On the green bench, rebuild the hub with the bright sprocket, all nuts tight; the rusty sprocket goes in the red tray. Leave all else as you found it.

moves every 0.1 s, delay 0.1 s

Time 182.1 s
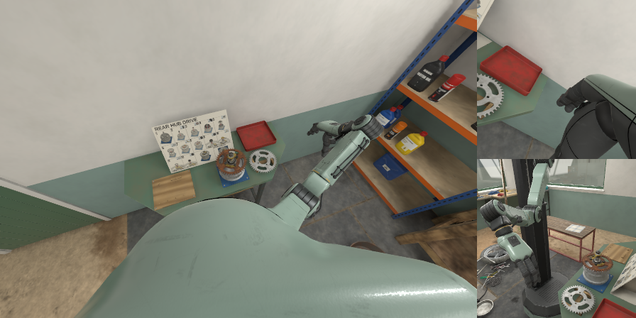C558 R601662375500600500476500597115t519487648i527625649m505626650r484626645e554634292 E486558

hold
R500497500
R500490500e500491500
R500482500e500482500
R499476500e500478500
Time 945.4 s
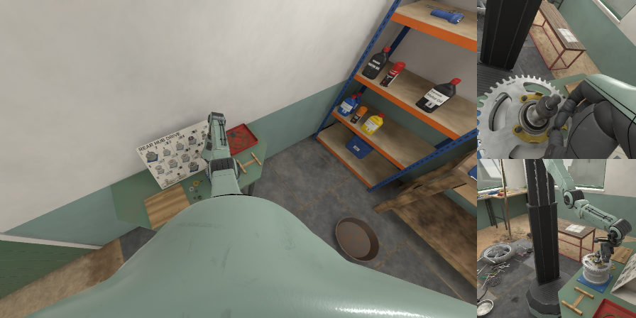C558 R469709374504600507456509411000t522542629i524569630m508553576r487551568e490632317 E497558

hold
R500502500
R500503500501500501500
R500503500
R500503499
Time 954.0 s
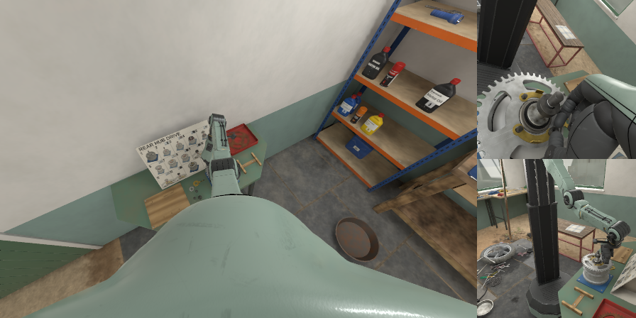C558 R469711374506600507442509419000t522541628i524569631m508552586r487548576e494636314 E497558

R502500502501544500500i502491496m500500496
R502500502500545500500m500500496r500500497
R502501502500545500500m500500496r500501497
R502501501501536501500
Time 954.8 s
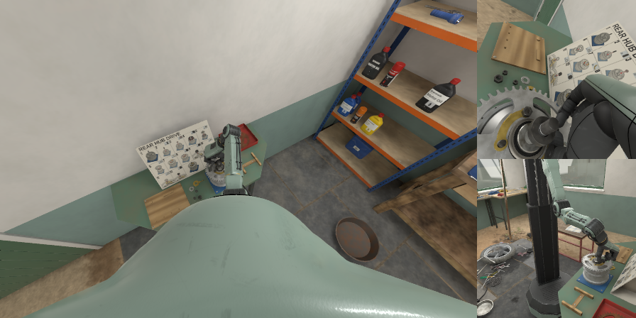C558 R470711375508600500400508497000t522542629i524569631m508553577r487549569e500650295 E497558

R500500500t501505498i501495498
R500499500t500501500i500499500m500499500r500499501
R499498500500491500500t500499500i500501500
R499497499500474500500
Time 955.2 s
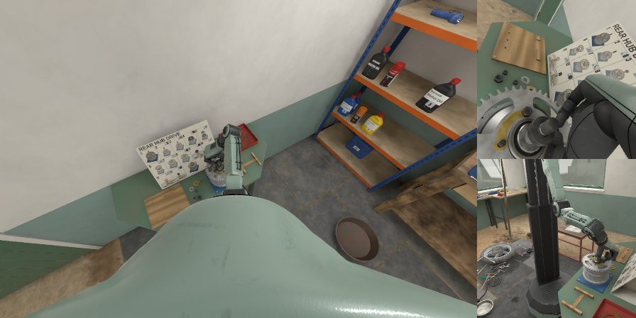C558 R470711375509600501401509492000t522542629i524569631m508553576r487549569e500649297 E497558

R499497499500461500500t500498500i500502500
R499499499500457500500t500498500i500503500m500500502r500500501
R499500498500456499500t500498500i499504500m500500507r500499505
R499501498500457499500m500500507r500499507
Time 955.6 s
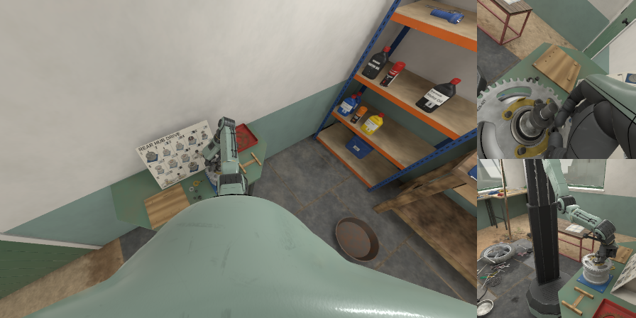C558 R469711374506600507424509435004t522540629i524573631m508552579r487549571e495639310 E497558

R499501498499458499500i500501499m500500507r500499507
R500502498499462500500m500500506r500500505
R500501499500477500500m500500505
hold
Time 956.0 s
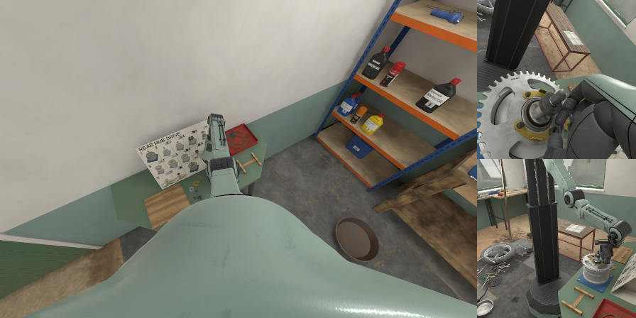C558 R469712374502600509467509406005t522539629i524574630m508552588r487548579e489631318 E497558

hold
Rr500500501
hold
Rt500502499i500498500
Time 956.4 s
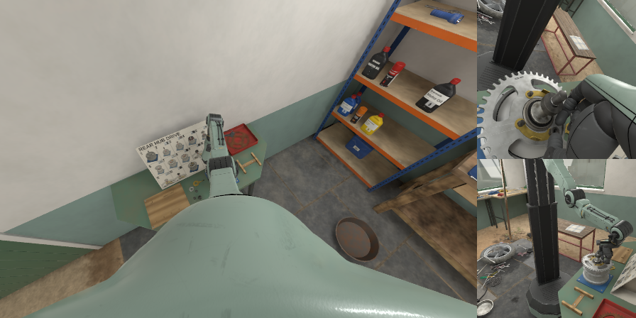C558 R469711374502600509467509406005t522539629i524574630m508552589r487548580e489631318 E497558

Rt500505499i500495500
R500500500500501500500
R500500500500502500500t501500500i500495500
R500500499500504500500t500499500i500499500
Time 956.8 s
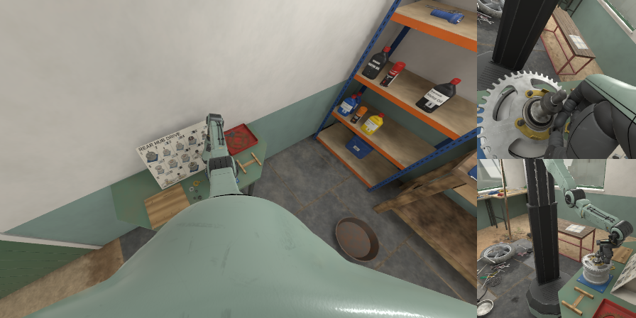C558 R469711374502600509466509406000t522541629i524569631m508552589r487548580e489631318 E497558

R500500500500508500500t501502498i501497498r500500499
R500500501500515500500t501506497i501495497m500500497r500500496
R500500501500528500500t501509496i501493496m500500496
R501500502500539500500r500500496
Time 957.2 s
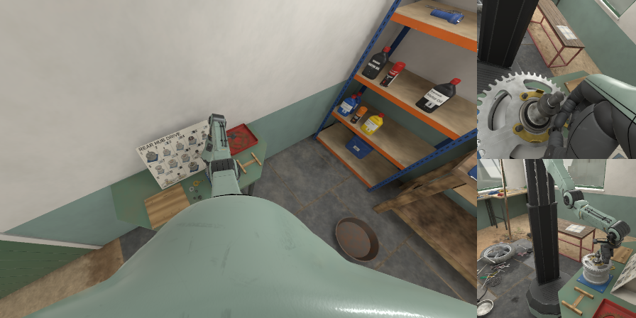C558 R469711374505600508443509418000t522541628i524569630m508552586r487548577e492634315 E497558

R501500502500543500500t501509496i501492496m500500496r500500497
R502501502500544501500m500500496r500500497
R502501502500545501500m500500496r500500497
R503501502501544500500m500500496r500501497
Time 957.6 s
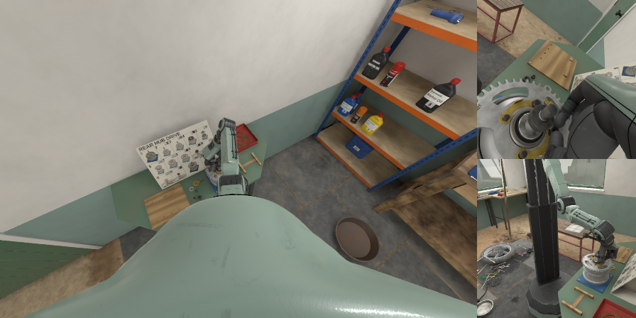C558 R470711375509600502405509471000t522541629i524569630m508552581r487548573e499646302 E497558

R502500501501529500500
R501500500500511500500i502491496m500500497r500501497
R501501500500502500500
Rm500501498r500501498
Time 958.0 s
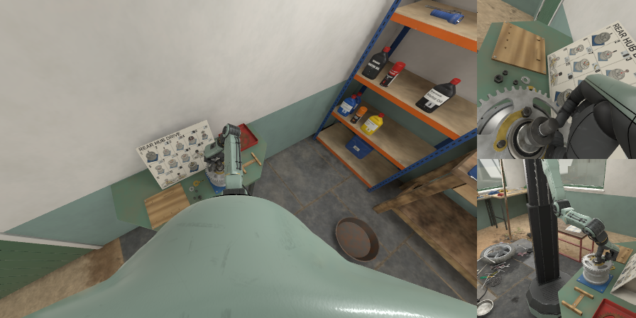C558 R470711375509600500400509497000t522541629i525569631m508552578r487549569e500650295 E497558

Rt501508496i501493496r500501499
R501499500t500503499i500497499
R501498500500498500500t500499500i499500500m500499501r500499501
R500497500500484500500i500501500
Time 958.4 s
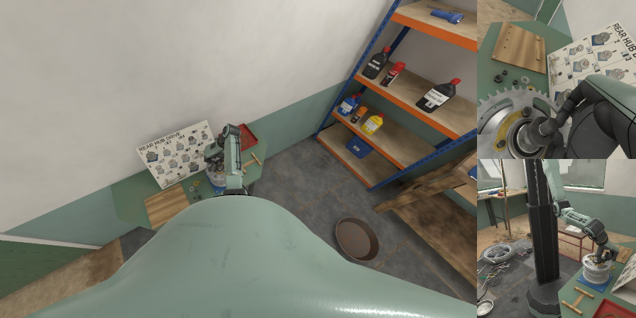C558 R470711375509600500400509496000t522542629i524569631m508553577r487550569e500650296 E497558

R499497499500467500500t500498500
R498499499500458500500t500498500i500501500
R498500498500457500500t500497500i500504500m500500504r500500503
R499500498500457500500t500499500m500500505r500499504
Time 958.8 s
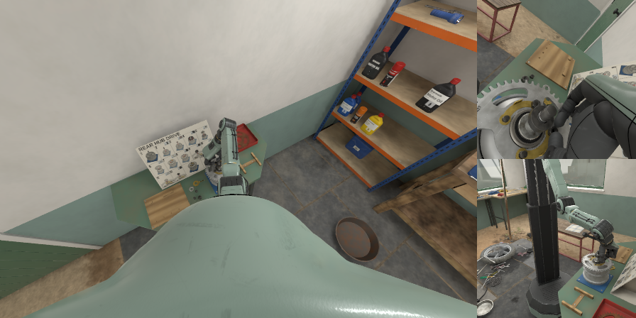C558 R469711375507600506418509443003t522539629i524571631m508552579r487549570e496641308 E497558

R500501498500457500500m500500507r500499506
R499502497499458499500i499501500m500500506r500500506
R500502498499468499500m499500506r500500505
R500501500500485499500r500500503
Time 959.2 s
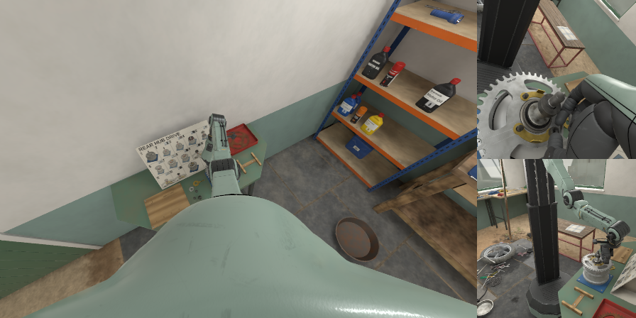C558 R469711374502600508464509407005t522539629i524574631m508552587r487548578e489631318 E497558

Rm500501502r500500502
R500499499500500500500m500501501
hold
R500500500
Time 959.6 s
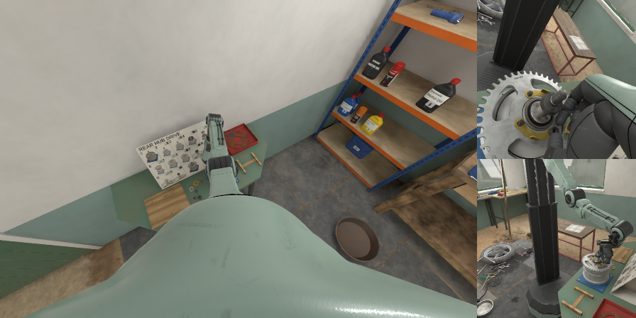C558 R469711374502600509467509406005t522539629i524574631m508552589r487548579e489630318 E497558

Rt500503500i500496500
R500500500500501500500t501505500i501495500
R500500500500502500500t500504500i501495500
R501500499500502500500t500499500i501495500
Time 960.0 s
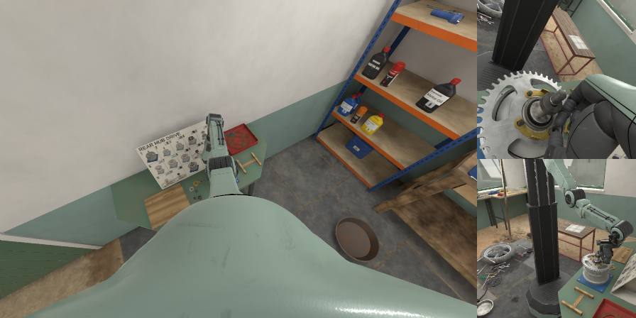C558 R469711374502600509466509406000t522542629i525570631m508553589r487548579e489630318 E497558

R501500499500505500500i500497500
R500500500500510500500t501503498i500497498
R500501501500520500500t501507497i501495496m500500496r500500497
R501501502500533500500t501509496i501492495r500500496
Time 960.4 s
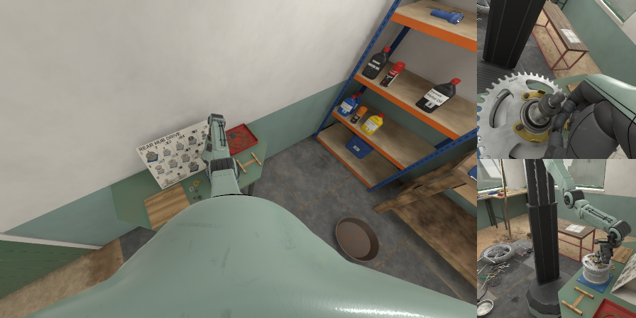C558 R469711374504600508450509414001t522541629i524568631m508553588r487548579e491633316 E497558

R501500503500542500500m500500496
R501500502500544500500t502509496i502491496m500500496r500500497
R502501502501544500500t501510496m500500496r500500497
R502501502501544501500m500500496r500500497
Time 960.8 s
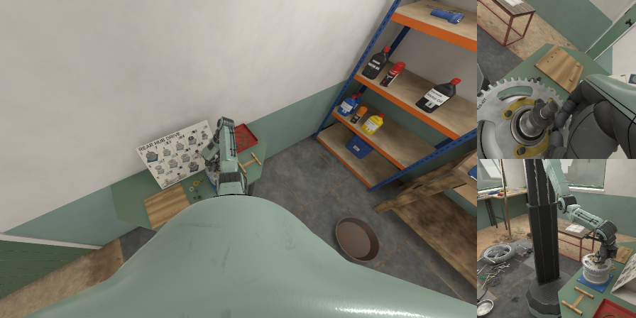C558 R470711375509600504408510462000t522541629i525569631m508553582r487549574e498644304 E497558

R502501501500539501500m500500496r500501497
R502501501500522501500t501509495i501491495r500501497
R501501500m500500497r500501497
hold
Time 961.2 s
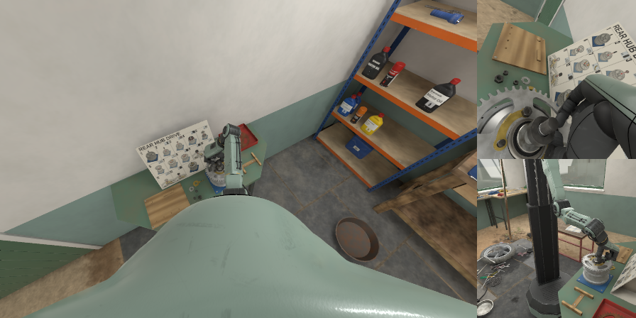C558 R470711375508600500400508497000t522542629i524569631m508553578r487550570e500650296 E497558

Rm500501498r500501498
Rt501506497i501494497
R501499500t500501499i500498499m500500501r500500501
R500498500500495499500t500499500i500501500
R500497500500478499500
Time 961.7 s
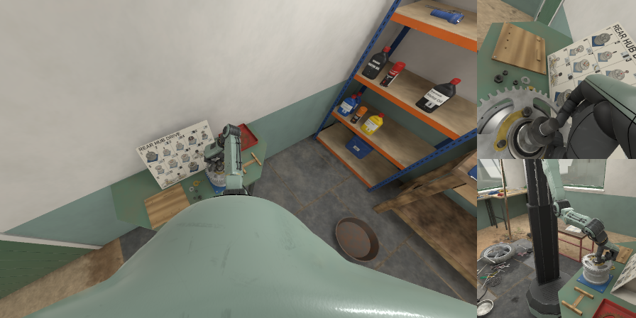C558 R470711375509600501401509494001t522541629i524569631m508553577r487550570e500650296 E497558

R499497499500462500500t500498500i500501500
R498498499500457500500t500498500i500503500m500500501r500499501
R498500498499456500500t500497500i499504500m500499503r500499502
R499501498499457500500t500499500m500499505r500499504
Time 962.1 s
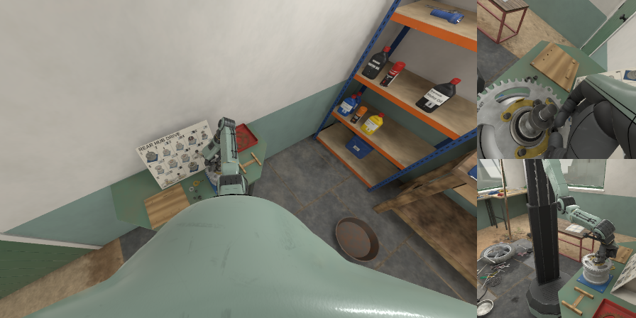C558 R469711374507600506422509437004t522539629i524572631m508553579r487549571e496639310 E497558

R500501498500458500500m500500507r500499506
R500502498500460500500m500500507r500499506
R499501499500474499500i500500499m500500505r500500505
R500500499499491499500
